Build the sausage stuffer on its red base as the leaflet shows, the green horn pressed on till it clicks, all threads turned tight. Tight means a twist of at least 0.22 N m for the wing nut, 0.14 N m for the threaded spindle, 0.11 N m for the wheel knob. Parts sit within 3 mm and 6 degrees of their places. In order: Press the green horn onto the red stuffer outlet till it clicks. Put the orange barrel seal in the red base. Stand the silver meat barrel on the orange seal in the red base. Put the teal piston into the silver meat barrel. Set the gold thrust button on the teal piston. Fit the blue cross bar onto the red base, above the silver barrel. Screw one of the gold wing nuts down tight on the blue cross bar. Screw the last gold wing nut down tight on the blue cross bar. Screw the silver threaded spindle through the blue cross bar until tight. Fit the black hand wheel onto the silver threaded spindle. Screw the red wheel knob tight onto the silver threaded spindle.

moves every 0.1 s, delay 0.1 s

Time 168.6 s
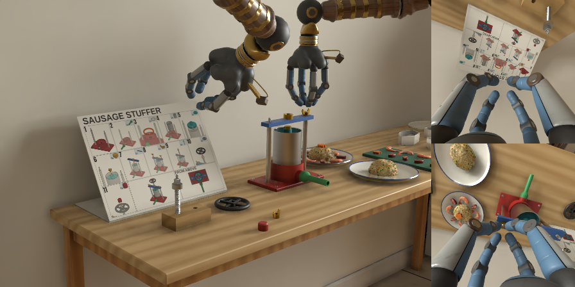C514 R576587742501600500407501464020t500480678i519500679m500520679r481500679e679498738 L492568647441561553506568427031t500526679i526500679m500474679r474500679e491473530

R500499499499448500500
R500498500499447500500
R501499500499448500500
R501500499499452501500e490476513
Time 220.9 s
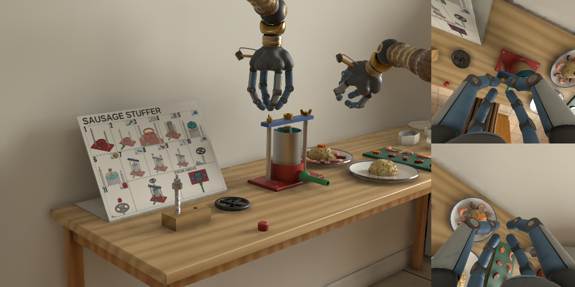C514 R616589778470561574590492543028t500476679i524500679m500524679r477500679e651540623 L543585714499600501472499596027t500523678i523500679m505477678r476500679e513477621

hold
hold
L492499486507496504500t500502501i502500500m499499500r498500500
L483499474514491508500t500507501i508500500m500493500r493500500e471501458
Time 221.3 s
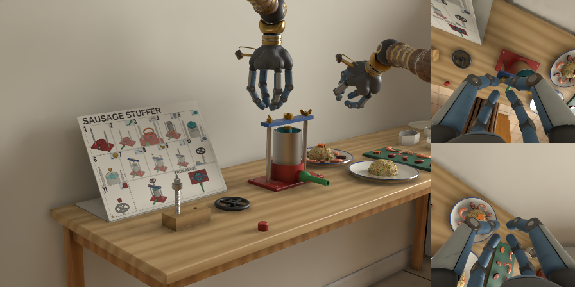C514 R616589778470561574590492543028t500476679i524500679m500524679r477500679e651540623 L543584714499600502471498596028t500524678i523500679m500476679r476500679e510477618

L477500465519488510500t500509500i509500500m500491500r491500500e467499448
L477500463521488510500e472505442
L478501463522488509500t500503500
L479501465522488507500
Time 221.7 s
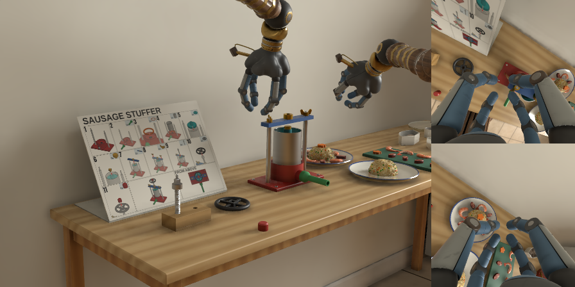C514 R616589778470561574590492543028t500476679i524500679m500524679r477500679e651539623 L532584701482594529458466584044t500532679i532500679m500468679r468500679e498481592

L479501467522488506500
L479502468522487505500
L480502469521487504500
L480502470520486501500
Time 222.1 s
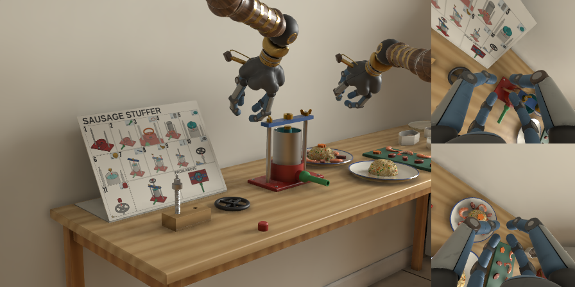C514 R616589778470561574590492543028t500476679i524500679m500524679r477500679e651540623 L522584687468578553447439559046t500533679i532500679m500467679r467500679e499494561

L480502471520485498500
L481502472519483495500
L482501474518481491500
L483501476516480487500
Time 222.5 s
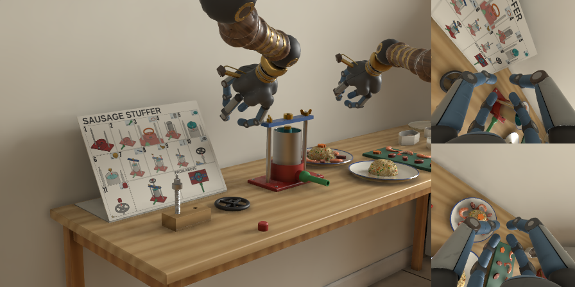C514 R616589778470561574590492543028t500476679i524500679m500524679r477500679e651540623 L513584675457564564433430525046t500533679i532500679m500467679r467500679e512507535

L485502478513479484500
L484504478509479482500e528516475
L481507476505480480500e519508480
L478510472501481478500
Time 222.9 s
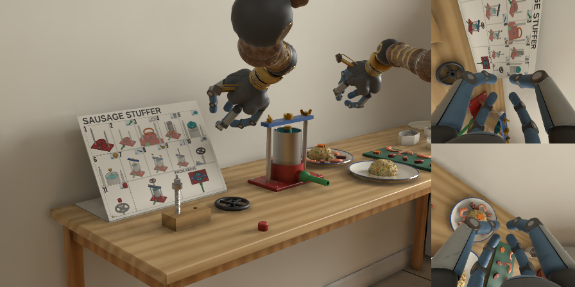C514 R616589778470561574590492543028t500476679i524500679m500524679r477500679e651539623 L505586665454564561415449489046t500533679i532500679m500467679r467500679e524514522

L475513468496482477500
L472515466491483477500
L472518465487484477500e476481506
L471519465484485477500e474481512
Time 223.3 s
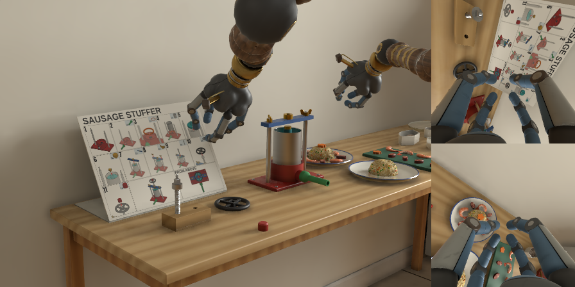C514 R616589778470561574590492543028t500476679i524500679m500524679r477500679e651539623 L493593651465583544408478467046t500533679i532500679m500467679r467500679e518508520

L471520465482486477500e473481519
L472519467482487479500
L475517470483488482500
L480513476486490486500
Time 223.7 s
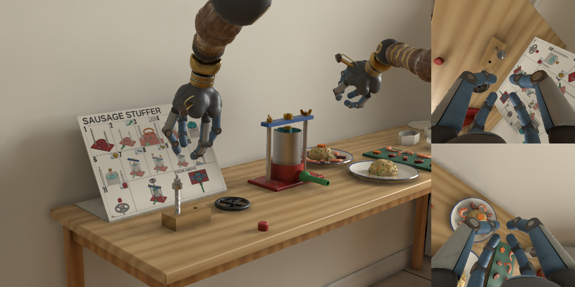C514 R615589778470561574590492543028t500476679i524500679m500524679r477500679e651539623 L481603635488598515413497451046t500533679i532500679m500467679r467500679e508501528

L487508483490493491500
L494504490493496496500
L498501495496498498500
L499500498
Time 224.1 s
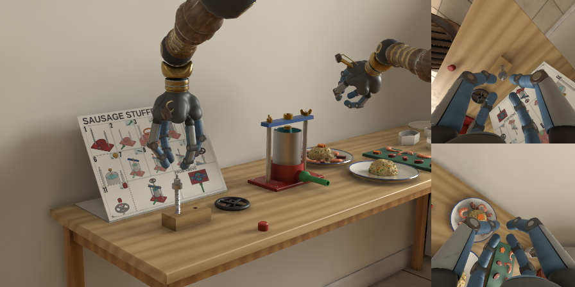C514 R615589778470561574590492543028t500476679i524500679m500524679r477500679e651539623 L476606628500600501418500443046t500533679i532500679m500467679r467500679e506500533

L500500499499500500500
L501500499
hold
hold
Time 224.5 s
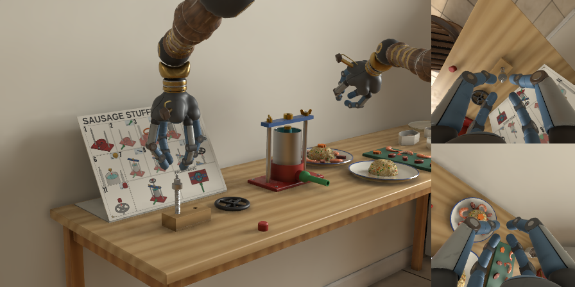C514 R615589778470561574590492543028t500476679i524500679m500524679r477500679e651539623 L475607627500600500418500442046t500533679i532500679m500467679r467500679e506500534

hold
hold
hold
L502499501
L503499502
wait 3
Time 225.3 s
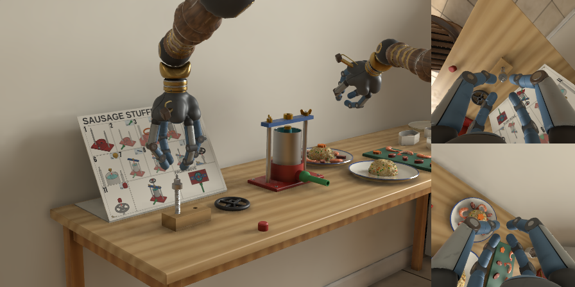C514 R615589778470561574590492543028t500476679i524500679m500524679r477500679e651539623 L476607628500600500418500442046t500533679i532500679m500467679r467500679e506500534

L501510500
L502521499
L502525500
L501523500
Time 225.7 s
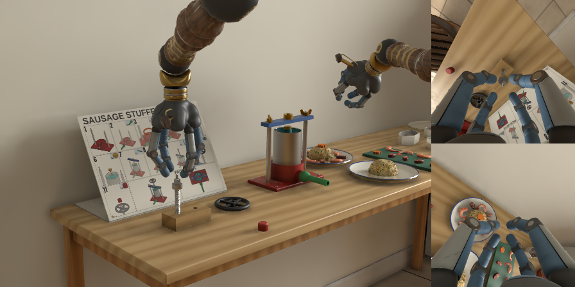C514 R615589778470561574590492543028t500476679i524500679m500524679r477500679e651539623 L476614627501600500418500442046t500533679i532500679m500467679r467500679e507503537

L502519500500499501500
L501513500
L501508500
L501504500
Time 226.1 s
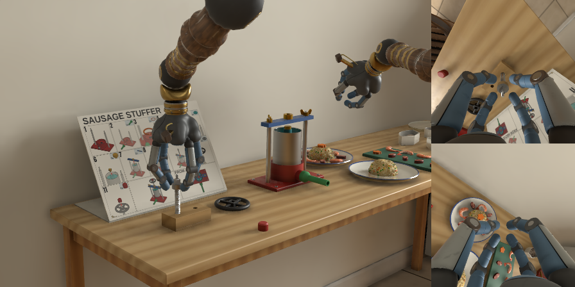C514 R616589778470561574590492543028t500476679i524500679m500524679r477500679e651539623 L476621627500600500419500442046t500533679i532500679m500467679r467500679e509506539

L502501500
L502500500
hold
hold
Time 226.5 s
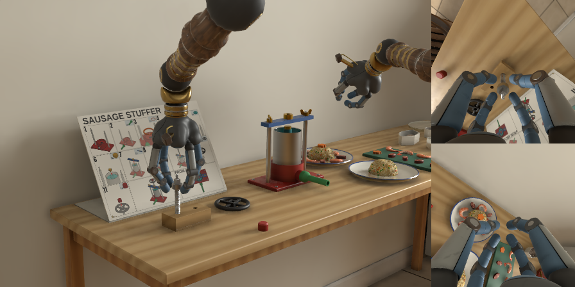C514 R615589778470561574590492543028t500476679i524500679m500524679r477500679e651539623 L476622627500600500419500442046t500533679i532500679m500467679r467500679e510506539

hold
L501499501t500495500i495500500m500506500r505500500
L501499502500501500500
Lt500494500i495500500m500506500r506500500
Lt500495500i495500500m500506500r506500500
Lt500495500i495500500m500506500r506500500
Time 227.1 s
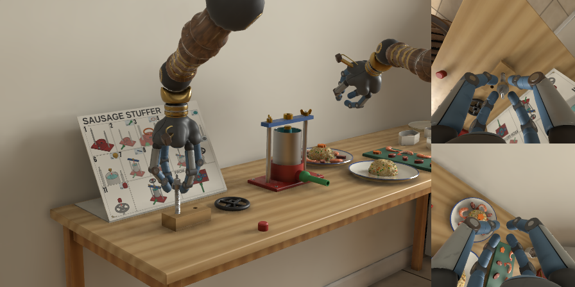C514 R615589778470561574590492543028t500476679i524500679m500524679r477500679e651539623 L476622628500600500418500443034t500527679i528500679m500473679r472500679e509506540

Lt500495500i495500500m500506500r506500500
Lt500495500i494500500m500506500r506500500
Li494500500m500507500r506500500
Lt500498499i498500499m500503499r502500499
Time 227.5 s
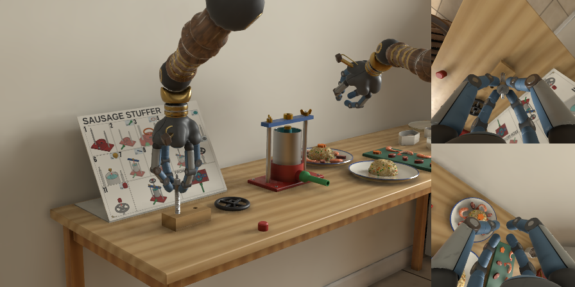C514 R616589778470561574590492543028t500476679i524500679m500524679r477500679e651539623 L476622628500600500418500442024t500522680i523500680m500478680r478500680e509506540

Lt500488493i483500490m500518489r517500490
Lt500477485i468500478m500533477r532500478
Lt500470480i459500469m500542468r541500469
hold
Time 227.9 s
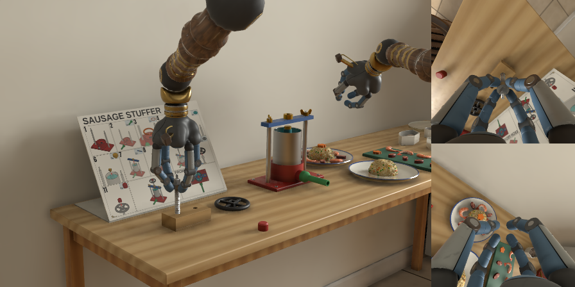C514 R615589778470561574590492543028t500476679i524500679m500524679r477500679e651540623 L476622628500600500418500442021t500520678i521499678m500480679r480500679e509506540

Li461501471
Lm501541469
hold
L501498500
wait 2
L502487500e494493499
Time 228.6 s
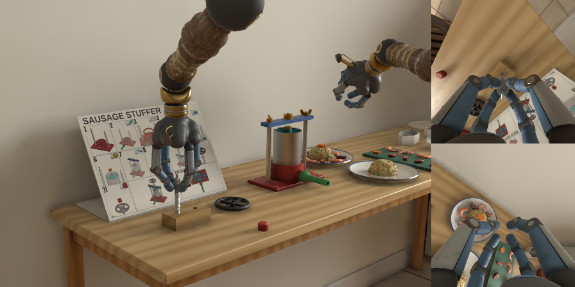C514 R615589778470561574590492543028t500476679i524500679m500524679r477500679e651539623 L476622628500600500418500442020t500520678i521499678m500480679r481500678e509506540

L502476500
L503468502500498500500
L506463506500495500500
L512456514500488500500
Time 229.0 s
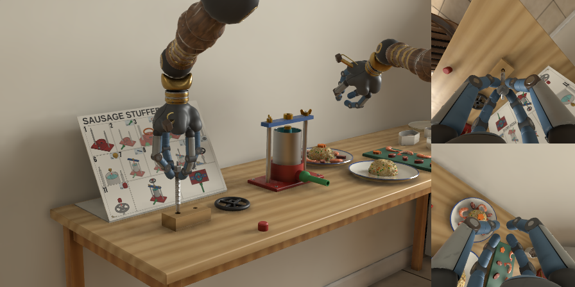C514 R615589778470561574590492543028t500476679i524500679m500524679r477500679e651539623 L477610629499600500420500439020t500520678i521499678m500480679r481500678e507502536

L518451522499482499500
L522448526499478499500
L524447528500476500500e495498514
L524447528500476500500
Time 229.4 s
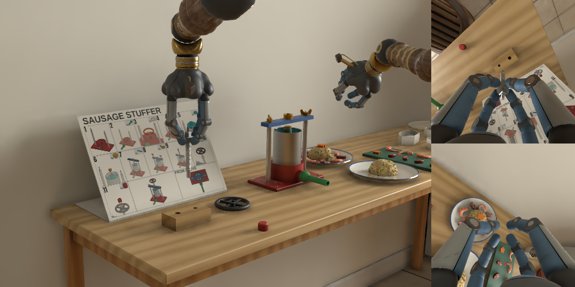C514 R616589778470561574590492543028t500476679i524500679m500524679r477500679e651539623 L485588639500600500443500418020t500520678i521499678m500480679r481500678e505501538

L524448528500475500500
L527451531500473499500
L529456534500471499500
L530465536499469500500e502506540
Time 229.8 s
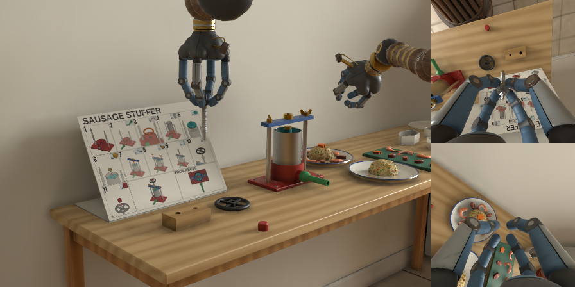C514 R615589778470561574590492543028t500476679i524500679m500524679r477500679e651539623 L496566652500600500481500402020t500520678i521499678m500480679r481500678e505503549

L532473538499468500500e504507543
L533482538500468500500e502502541
L532489537500468500500e501498539
L531494536500468500500i461502472m502541469r539499471e500495538
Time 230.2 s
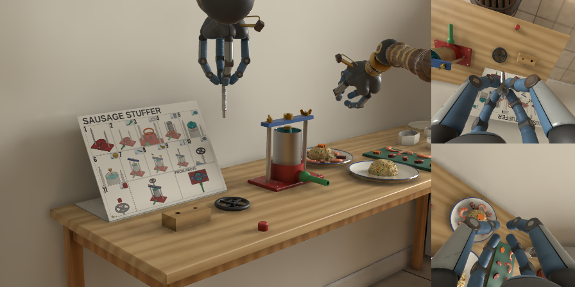C514 R616589778470561574590492543028t500476679i524500679m500524679r477500679e651539623 L510558669500600499530499404020t500520678i521499678m500480679r481500678e507504566

L531498535501468500500e502495538
L530498536501467501500e510501538
L531499536501467500500e518508539
L532500536501468500500e521509539
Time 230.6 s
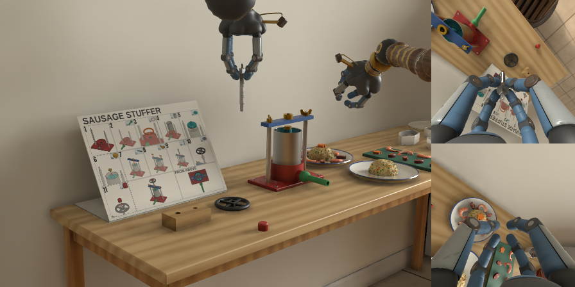C514 R616589778470561574590492543028t500476679i524500679m500524679r477500679e651539623 L523557685500600499572499430020t500520678i521500678m500480679r481500678e511504583

L531500536501468501500e521507538
L531501536501468501500e522505538
L531502535501468500500e524504537
L530503535501468500500e525502536
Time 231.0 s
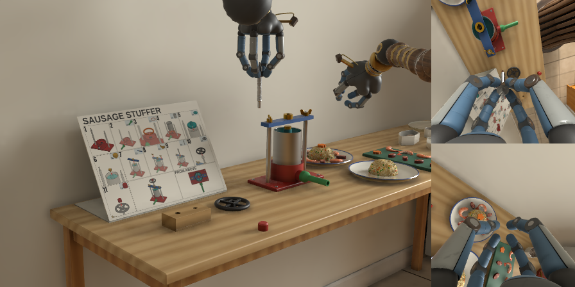C514 R616589778470561574590492543028t500476679i524500679m500524679r477500679e651539623 L537558701500600499596499473020t500520678i521500678m500480679r481500678e521506600

L530504535501468501500e525500535
L530505535501467501500e525499534
L530506535502468501500e526497533
L529506534502469501500e526495532
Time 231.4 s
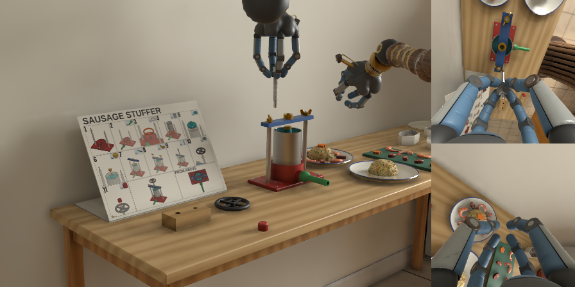C514 R616589778470561574590492543028t500476679i524500679m500524679r477500679e651539623 L550561717500600498598500522020t500520678i521500678m500480679r481500678e533506616

L526505531501471501500e525493530
L519504523501478501500e519494522
L512502514502487500500
L506500506502493500500
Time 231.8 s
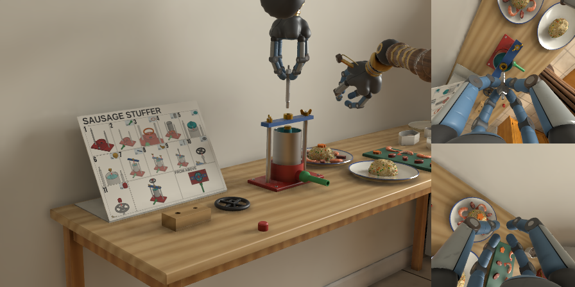C514 R616589779470561574590492543028t500476679i524500679m500524679r477500679e651539623 L560564728500600498585501553020t500520678i521500678m500480679r481500678e542503626

L502499502501496500500
L501499500501498500500
hold
hold
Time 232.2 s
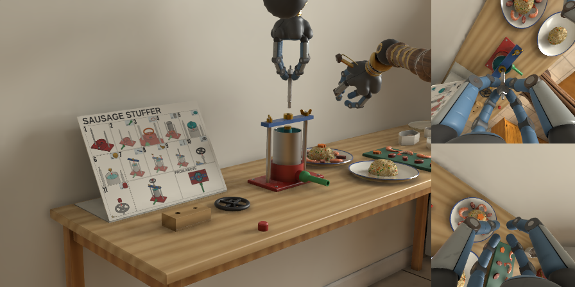C514 R616589778470561574590492543028t500476679i524500679m500524679r477500679e651539623 L560564729500600499583500556020t500520678i521500678m500480679r481500678e543504627

L500499499
Lm501542468
hold
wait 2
L500498498
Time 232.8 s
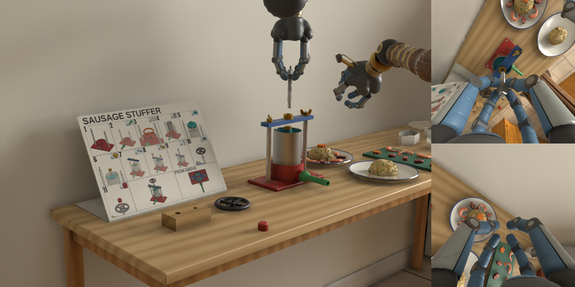C514 R616589778470561574590492543028t500476679i524500679m500524679r477500679e651539623 L560564729500600500583500556020t500520678i521500678m500480679r481500678e543504627

L499498497
hold
hold
hold
L500503497
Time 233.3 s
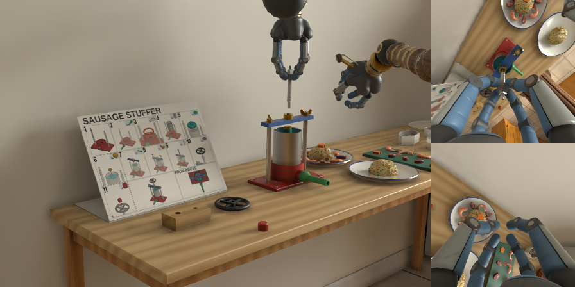C514 R616589778470561574590492543028t500476679i524500679m500524679r477500679e651539623 L560564729500600500583500556020t500520678i521500678m500480679r481500678e543504626

L499507497500499501500
L499506497
L500502498
L500500498
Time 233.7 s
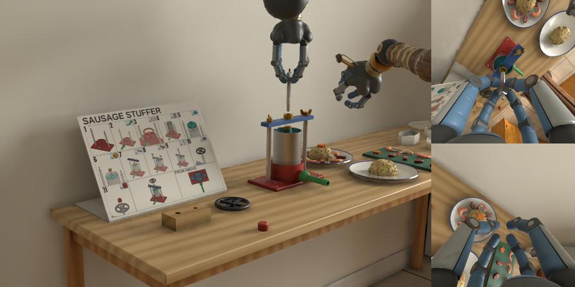C514 R616589778470561574590492543028t500476679i524500679m500524679r477500679e651539623 L560567728499600499582501557020t500520678i521500678m500480679r481500678e543505626

hold
L500499498
hold
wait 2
L500502499
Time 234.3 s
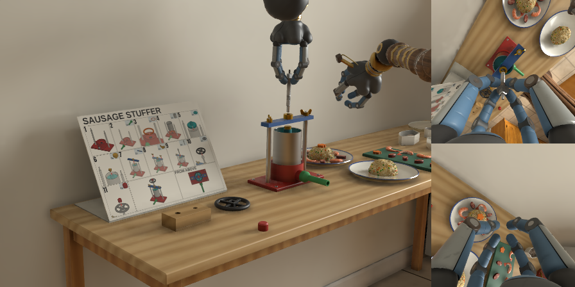C514 R616589778470561574590492543028t500476679i524500679m500524679r477500679e651539623 L560567728499600499582501557020t500520678i521500678m500480679r481500678e543505626

L500507499499501499500
L500511499
L500512499
L501510498
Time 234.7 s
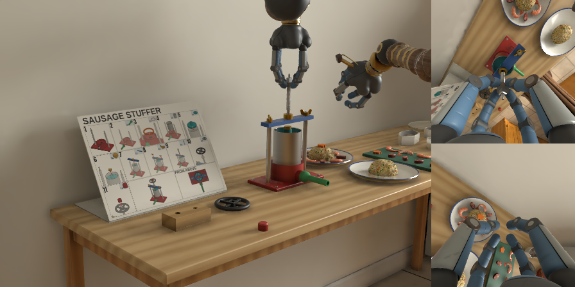C514 R616589778470561574590492543028t500476679i524500679m500524679r477500679e651539623 L560572728500600498583501556020t500520678i521500678m500480679r481500678e545505626

L500506498
L500503498
hold
hold
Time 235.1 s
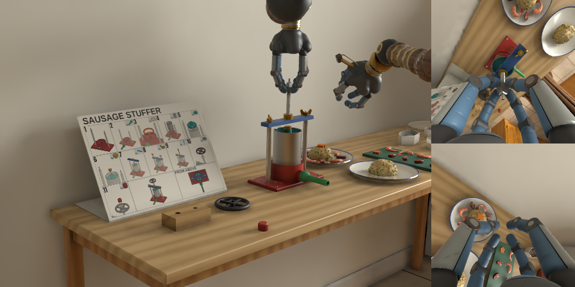C514 R616589778470561574590492543028t500476679i524500679m500524679r477500679e651539623 L560574728500600498583501556020t500520678i521500678m500480679r481500678e545506626

hold
hold
L500500499501521500500e493493502
L500500499501542500500
L500500498500550500500
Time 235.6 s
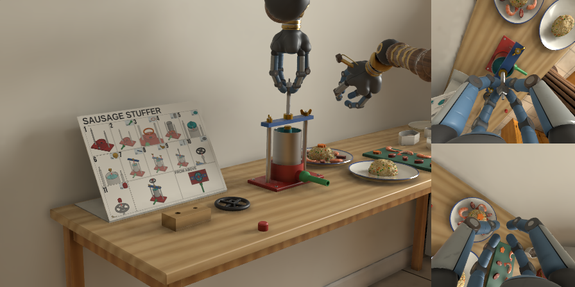C514 R616589778470561574590492543028t500476679i524500679m500524679r477500679e651539623 L560574728499600499596501528020t500520678i521500678m500480679r481500678e543504626

L500500499500551500500e488489504
L500500499500551500500
L500500499500550499500
L500500499500550499500e489487504
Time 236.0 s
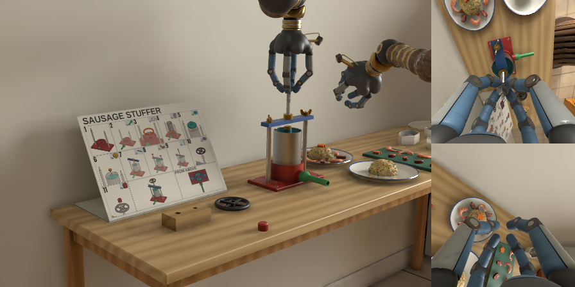C514 R616589778470561574590492543028t500476679i524500679m500524679r477500679e651540623 L559574728499600500589501453020t500520678i521500678m500480679r481500678e538500627

L500500499500550500500
L500500499500550500500
L500500499500550499500e491487504
L500500499500550499500
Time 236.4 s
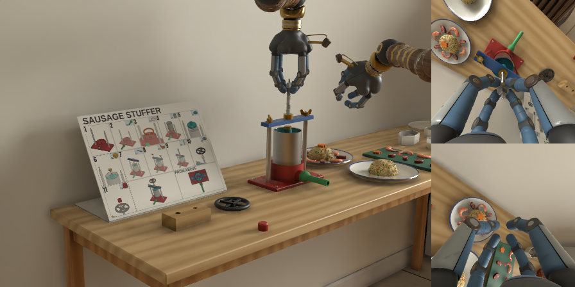C514 R616589778470561574590492543028t500476679i524500679m500524679r477500679e651539623 L559574728499600500532501405020t500520678i521500678m500480679r481500678e533495628

L501500499500550500500
L501500499501550500500e490483506
L501500499500549500500
L501500499500548500500e493485506
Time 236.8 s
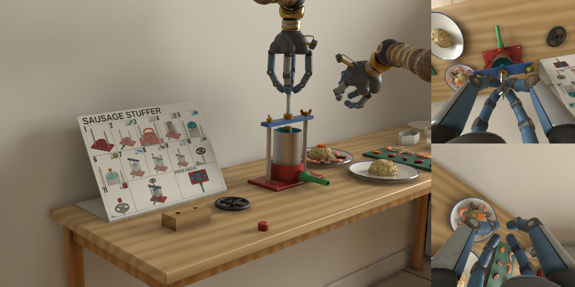C514 R616589778470561574590492543028t500476679i524500679m500524679r477500679e651539623 L559574728499600501458501409020t500520678i521500678m500480679r481500678e529488629

L501500499500547499500
L501499498500548499500
L501499498500548500500e497488505
L501500499500548500500
